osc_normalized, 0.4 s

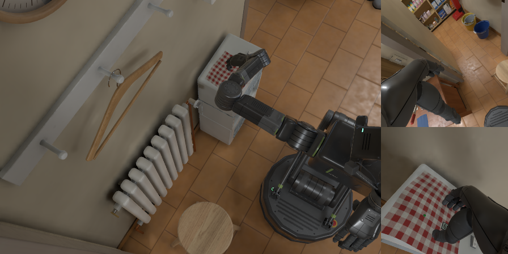R -219 -644 784, 0 -1 -100, -3 -100 1, 60, tips 15 9 124, 21 84 125, 4 84 125, -13 85 122, -28 87 109. L 357 -27 1394, -9 0 -100, -100 0 9, 96, tips 15 12 123, 21 -106 124, 4 -106 125, -13 -107 122, -28 -104 102. Camera 661 -285 2447, -28 -22 -93, -52 85 -5

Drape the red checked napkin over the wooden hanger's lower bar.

[0.011, -0.006, -0.062, 0.002, -0.004, 0.003, -0.25, 0.000, 0.000, 0.000, 0.000, 0.000, 0.000, 0.000, 0.000, 0.000, 0.000, 0.000, 0.000, 0.000, 0.000, 0.000, 0.000, 0.000, 0.000, 0.000, 0.000, 0.000, -1.00, 0.000, 0.000, 0.000, 0.000, 0.000, 0.000, 0.000, 0.000, 0.000, 0.000, 0.000, 0.000, 0.000, 0.000, 0.000]
